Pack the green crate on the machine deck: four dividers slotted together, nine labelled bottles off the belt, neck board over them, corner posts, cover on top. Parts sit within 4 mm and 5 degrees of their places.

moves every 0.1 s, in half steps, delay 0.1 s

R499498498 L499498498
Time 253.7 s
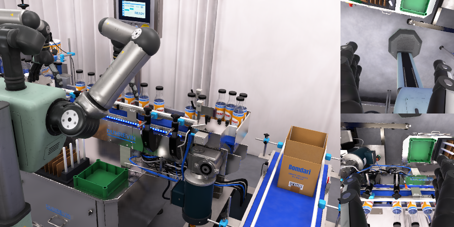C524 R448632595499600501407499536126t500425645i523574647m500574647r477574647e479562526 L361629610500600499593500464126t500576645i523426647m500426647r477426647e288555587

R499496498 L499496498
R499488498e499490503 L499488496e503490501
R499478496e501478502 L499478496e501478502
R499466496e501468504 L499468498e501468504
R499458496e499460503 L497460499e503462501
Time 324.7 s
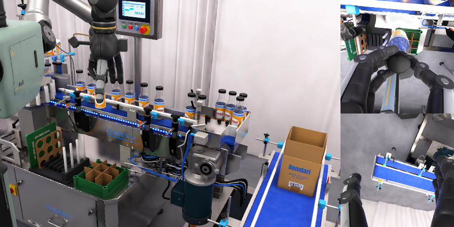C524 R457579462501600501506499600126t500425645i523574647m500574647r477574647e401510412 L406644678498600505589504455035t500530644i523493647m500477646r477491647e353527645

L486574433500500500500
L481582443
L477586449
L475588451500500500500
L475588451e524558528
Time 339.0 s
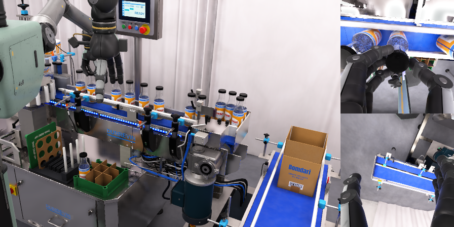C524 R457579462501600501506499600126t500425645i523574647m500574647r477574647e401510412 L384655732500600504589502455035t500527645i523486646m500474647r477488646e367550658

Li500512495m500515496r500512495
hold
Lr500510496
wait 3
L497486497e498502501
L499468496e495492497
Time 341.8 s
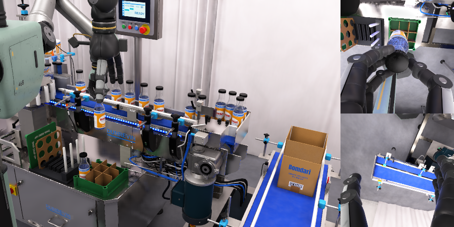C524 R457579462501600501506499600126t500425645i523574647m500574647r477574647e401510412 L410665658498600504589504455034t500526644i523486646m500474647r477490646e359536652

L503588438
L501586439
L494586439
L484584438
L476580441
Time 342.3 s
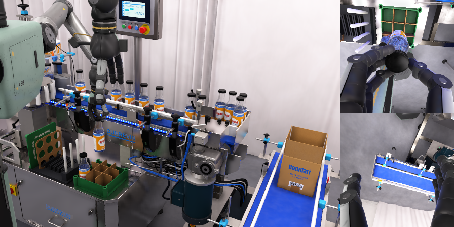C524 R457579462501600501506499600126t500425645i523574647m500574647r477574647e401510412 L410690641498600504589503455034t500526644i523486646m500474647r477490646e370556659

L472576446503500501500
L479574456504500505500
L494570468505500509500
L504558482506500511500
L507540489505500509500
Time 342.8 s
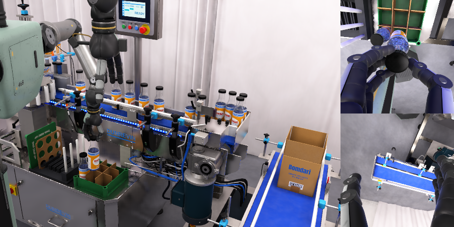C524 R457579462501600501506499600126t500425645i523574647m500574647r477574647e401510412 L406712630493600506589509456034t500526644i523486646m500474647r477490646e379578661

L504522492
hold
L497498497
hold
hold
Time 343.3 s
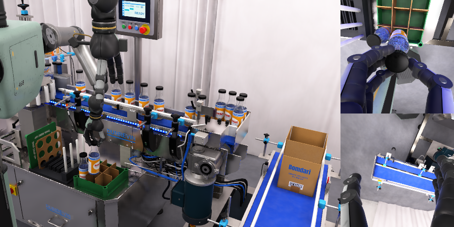C524 R457579462501600501506499600126t500425645i523574647m500574647r477574647e401510412 L407716629490599508589512456034t500526644i523486646m500474647r477490646e382587659

hold
hold
hold
hold
hold
L495504497501500502500
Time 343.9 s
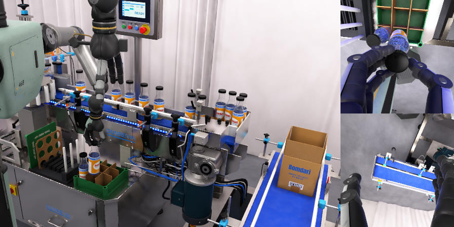C524 R457579462501600501506499600126t500425645i523574647m500574647r477574647e401510412 L407716629490599508589512456034t500526644i523486646m500474647r477490646e382587659

L495510497
L497512497
L499512496
L501512497
L503508497
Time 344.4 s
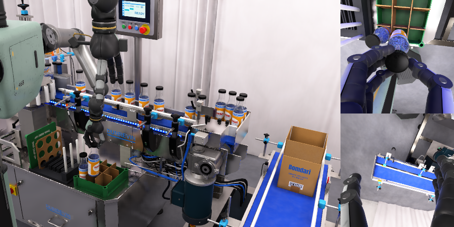C524 R457579462501600501506499600126t500425645i523574647m500574647r477574647e401510412 L407719628489599508589513456034t500526644i523486646m500474647r477490646e383590659

L501508496
L497506499
L496502499
L497498499499500498500
L497498499
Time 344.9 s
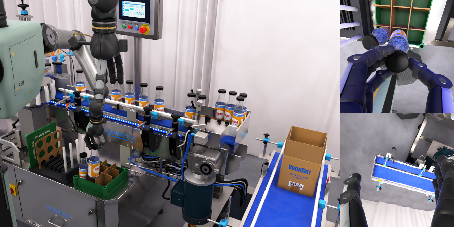C524 R457579462501600501506499600126t500425645i523574647m500574647r477574647e401510412 L407722628489599508589513456034t500526644i523486646m500474647r477490646e383592658

hold
hold
hold
hold
hold
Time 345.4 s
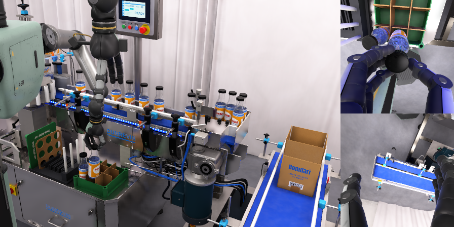C524 R457579462501600501506499600126t500425645i523574647m500574647r477574647e401510412 L407722628490599507589512456034t500526644i523486646m500474647r477490646e383592659

hold
L492502503499500498500
L487508506498500494500i500512496m500516495
L484514509495500491500
L484518509495500491500
L484524509497500492500
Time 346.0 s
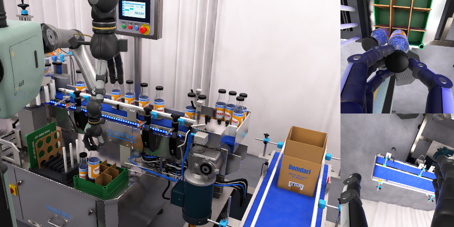C524 R457579462501600501506499600126t500425645i523574647m500574647r477574647e401510412 L405725630493600505589508456034t500526644i523486646m500474647r477490646e381590659

L491530505498500494500
L495542497
L498550494
L498542494
L499526496
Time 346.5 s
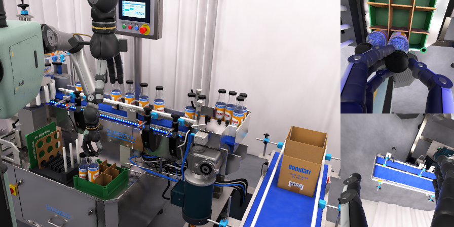C524 R457579462501600501506499600126t500425645i523574647m500574647r477574647e401510412 L403735631497600504590504456034t500526644i523486646m500474646r477490646e381597658

L499510496
hold
hold
hold
L498498501
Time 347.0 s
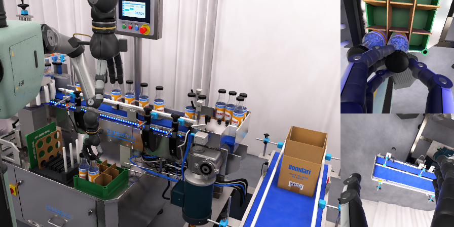C524 R457579462501600501506499600126t500425645i523574647m500574647r477574647e401510412 L403739630497600504590504456034t500526644i523486646m500474646r477490646e382600656

L499500503
L498502501
L499502498
L499500498
hold
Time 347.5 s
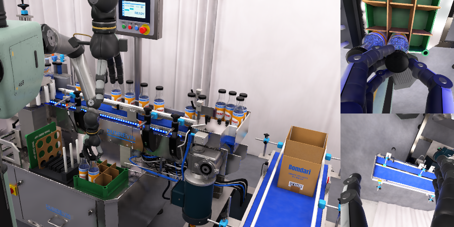C524 R457579462501600501506499600126t500425645i523574647m500574647r477574647e401510412 L403740631497600504590504456034t500526644i523486646m500474646r477490646e382601656

L497498499
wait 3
Lt500488497i500506498m500508498r500505499
Lt500501500i500501500m500501500r500501500
Li500499500m500499500r500499500
hold
L499500498t500500499i500499500m500499500r500499500
Li500499500m500499500r500499500
Lt500504500i500494500m500495500r500495500
Lt500509501i500486500m500492500r500487500
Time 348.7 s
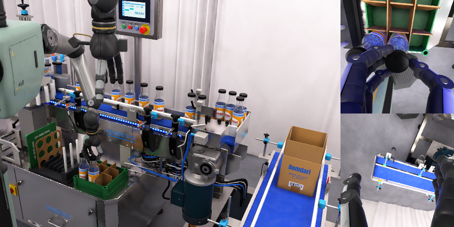C524 R457579462501600501506499600126t500425645i523574647m500574647r477574647e401510412 L403740631497600504590504456039t500529644i523485647m500472647r477488646e382601656

Lt500508501i500484500m500494500r500485500
Lt500504500i500484499m500497500r500480499
Lt500499500i500494500r500490500
Li500499500r500496500
Lt500497500i500503501
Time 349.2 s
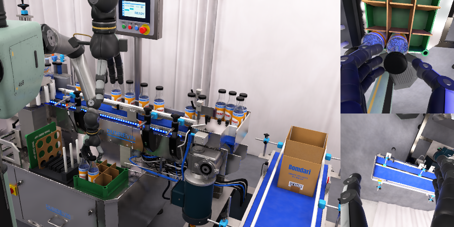C524 R457579462501600501506499600126t500425645i523574647m500574647r477574647e401510412 L403741631497600504590504456052t500535645i523467646m500466647r477468646e382601656

Li500502500
Lr500501500
Li500501500
L497488499
L497470499
L503446501
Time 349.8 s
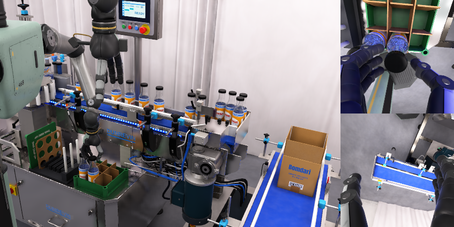C524 R457579462501600501506499600126t500425645i523574647m500574647r477574647e401510412 L403739631497600504590504456049t500533645i523469647m500466647r477469646e382600656

L511420503m500501500
L525404506502500499500
L538400513503500497500m500502500
L545402515m500503500
L549404515501500497500
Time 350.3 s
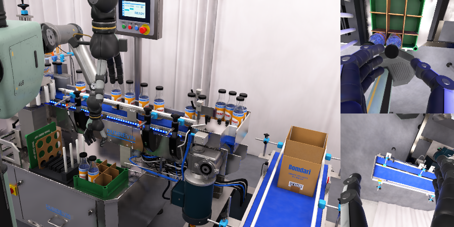C524 R457579462501600501506499600126t500425645i523574647m500574647r477574647e401510412 L410716633499600505590504456048t500533645i523470647m500467647r477469646e380584660

L544404519501500497500
L537402523501500497500
L531402530e470444499
L523402539502500499500
L511404547
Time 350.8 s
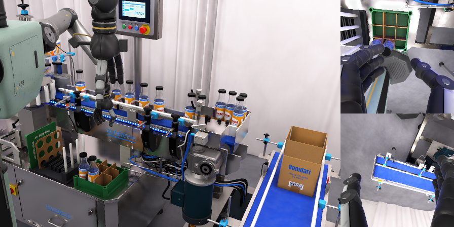C524 R457579462501600501506499600126t500425645i523574647m500574647r477574647e401510412 L421690640501600506590502456046t500533645i523470647m500469647r477469646e375566661

L501406552
L494410557
L487412563
L483416564
L480420566
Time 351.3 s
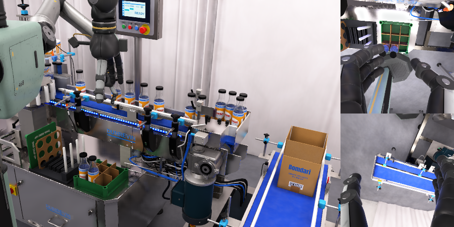C524 R457579462501600501506499600126t500425645i523574647m500574647r477574647e401510412 L420665657501600507590502456046t500533645i523470647m500469647r477469646e363547657

L473424572
L467432578
L458446582e466470480
L448460585
L440474587
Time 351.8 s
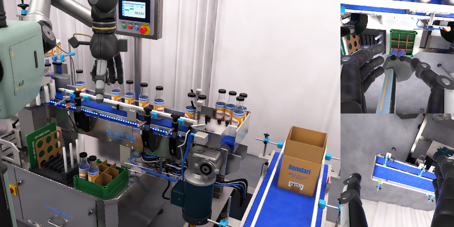C524 R457579462501600501506499600126t500425645i523574647m500574647r477574647e401510412 L412647678501600507589502455046t500533645i523470647m500469647r477469646e353535650

L438486586
L435494585
L433500585
L433502583
L433500583
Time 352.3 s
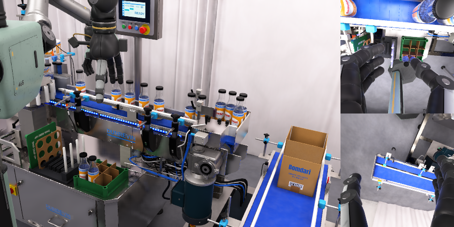C524 R457579462501600501506499600126t500425645i523574647m500574647r477574647e401510412 L395645702501600507589502455046t500533645i523470647m500469647r477469646e350533648

L433500583
L433502583
L433500585502500499500
L433500585
L435502578
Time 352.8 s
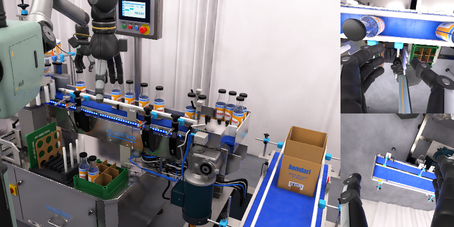C524 R457579462501600501506499600126t500425645i523574647m500574647r477574647e401510412 L377646725501600507589502455046t500533645i523470647m500469647r477469646e354538652

L440502573
L454498557
L468498538502500499500
L481498519
hold
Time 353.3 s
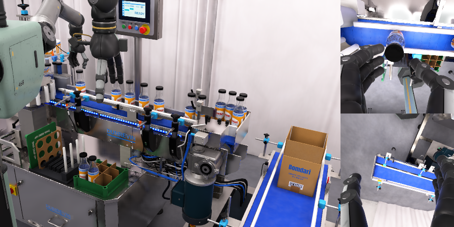C524 R457579462501600501506499600126t500425645i523574647m500574647r477574647e401510412 L364646741501600507589502455046t500533645i523470647m500469647r477469646e360551657

hold
hold
hold
L497504499t500503500i500496500m500496500r500496500
L497512499
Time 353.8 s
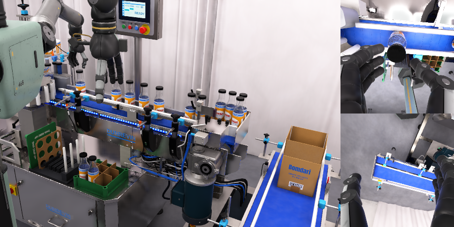C524 R457579462501600501506499600126t500425645i523574647m500574647r477574647e401510412 L364646742501600507589502455046t500533645i523470647m500469647r477469646e361552658

L499516498t500503500m500497500
L499516498
L497518499
L497522497
L499520496
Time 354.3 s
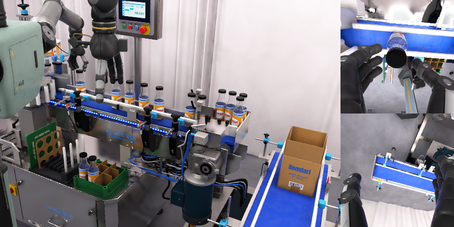C524 R457579462501600501506499600126t500425645i523574647m500574647r477574647e401510412 L364652742501600507589502455052t500535645i523466647m500466647r477466646e361555658

L497516497
L497508499
hold
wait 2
Lt500497500i500504500m500504500r500503500
Lt500495500i500505500m500505500r500505500
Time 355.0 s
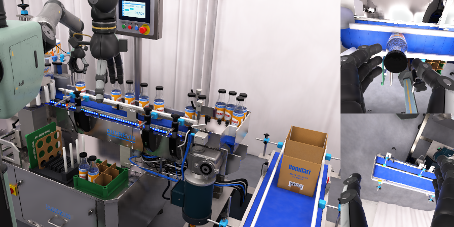C524 R457579462501600501506499600126t500425645i523574647m500574647r477574647e401510412 L364655742501600507589502455052t500535645i523466647m500466647r477466646e361557659

Li500505500m500505500
Lt500495500i500505500m500505500r500504500
Lt500495500i500505500m500505500r500504500
Lt500495500i500505500m500505500r500504500
Lt500495500i500505500m500506500r500504500
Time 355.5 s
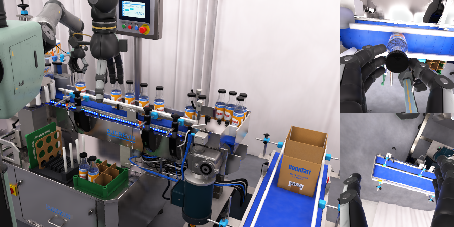C524 R457579462501600501506499600126t500425645i523574647m500574647r477574647e401510412 L364655742501600507589502455039t500529645i523473647m500473647r477472646e361557659

Lt500501500i500505500m500501500r500504501
Lt500501500i500505500r500504501
Li500505500r500505500
Li500505500r500506500
Li500505500r500506500
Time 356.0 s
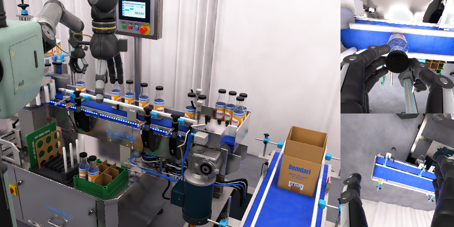C524 R457579462501600501506499600126t500425645i523574647m500574647r477574647e401510412 L364655742501600507589502455039t500529645i523481647m500473647r477478647e361557659

Li500505500r500506500
Li500505500r500506500
Li500505500r500506500
Li500506500r500506500
Lt500499500i500501500r500501500
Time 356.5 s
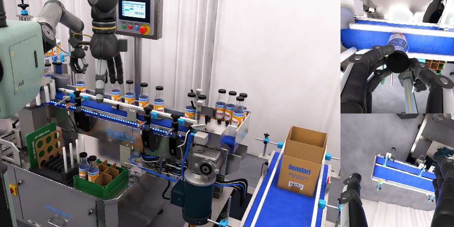C524 R457579462501600501506499600126t500425645i523574647m500574647r477574647e401510412 L364655742501600507589502455039t500530645i523487647m500473647r477486647e361557659

Lt500489497i500504498m500506498r500504498
Lt500480494i500508496m500511497r500508496
Lt500474490i500512494m500514496r500513494
hold
Lt500476491i500512495m500514496
Lm500515496
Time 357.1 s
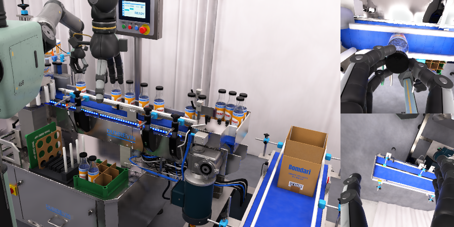C524 R457579462501600501506499600126t500425645i523574647m500574647r477574647e401510412 L364655742501600507589502455034t500527644i523489646m500475646r477488646e361557659

hold
hold
hold
L497486497
L497468497
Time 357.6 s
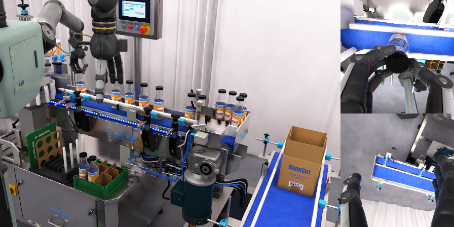C524 R457579462501600501506499600126t500425645i523574647m500574647r477574647e401510412 L364655742501600507589502455034t500527644i523489646m500475646r477488646e361557659

L497444497e501480496
L497416497
L511416484
L540438461
L565466443498500501500
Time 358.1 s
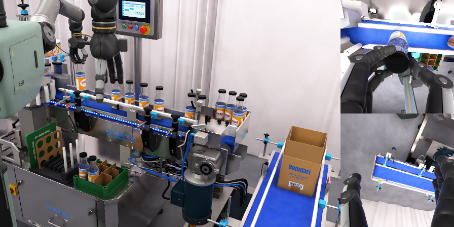C524 R457579462501600501506499600126t500425645i523574647m500574647r477574647e401510412 L366638740501600508589502455034t500527644i523489646m500475647r477488646e360547656

L579482434499500503500
L579492427
L572496419498500501500
L559496411e477472482
L546494403e467474482
